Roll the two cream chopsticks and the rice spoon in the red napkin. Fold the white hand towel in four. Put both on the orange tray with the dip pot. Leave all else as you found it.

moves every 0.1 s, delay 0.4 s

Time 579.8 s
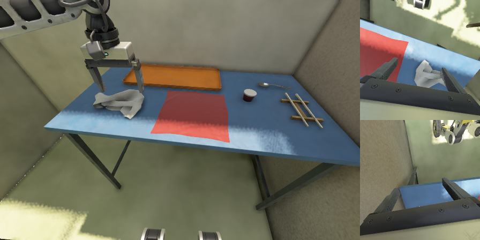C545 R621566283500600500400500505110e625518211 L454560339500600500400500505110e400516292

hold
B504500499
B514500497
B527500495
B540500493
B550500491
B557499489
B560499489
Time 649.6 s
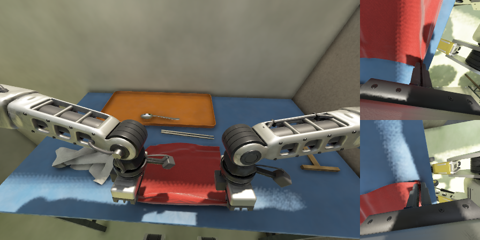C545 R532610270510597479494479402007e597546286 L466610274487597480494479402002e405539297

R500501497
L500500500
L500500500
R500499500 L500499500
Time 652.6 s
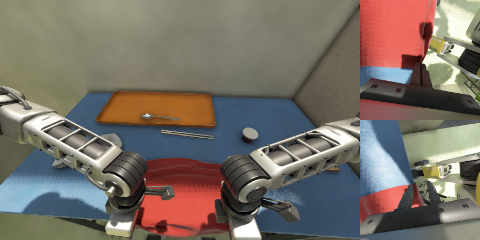C545 R532612259512596475494476403034e595549287 L465615262484596477494476403002e408544298

R484499549505502502500
R483501548505502502500
R483501548505502502500
R483501549505502502500e482494510
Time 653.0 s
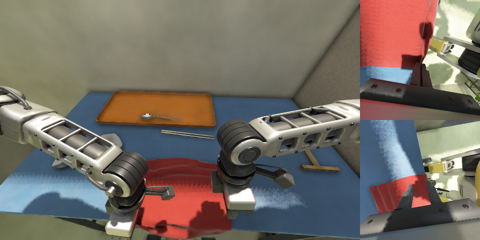C545 R528602275510597479492479402034e594540290 L465615262484596477494476403002e408544298

R483501549505502502500
R483501548506502502500
R483501548506502502500
R483502548505502502500
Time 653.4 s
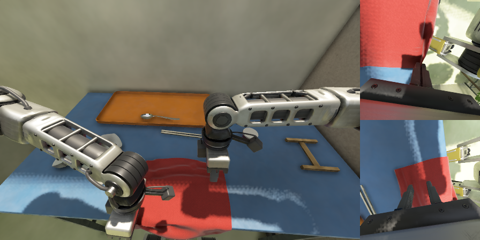C545 R521602297507599485490486402034e587539294 L465615262484596477494476403002e408544298

R483502548505502503500
R483503549506502503500
R484506546506502502500
R489514532504501501500
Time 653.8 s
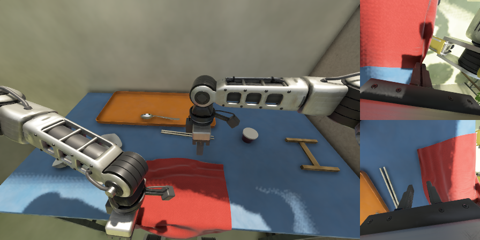C545 R514602316504600491487492401034e580539297 L465615262484596477494476403002e408544298

R494519517
R498514506e494505500
R499505502e499499500
hold
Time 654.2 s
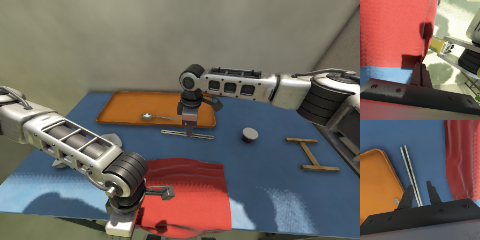C545 R507604339500600499484499401034e566542301 L465615262484596477494476403002e408544298

hold
hold
hold
hold
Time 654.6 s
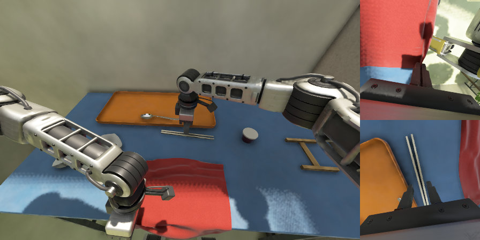C545 R506609342500600500484500401034e564542301 L465615262484596477494476403002e408544298

hold
R502502499501500504500
R504503499501500509500
R507505499502500513500
R507506499502500516500
R508505499502500517500
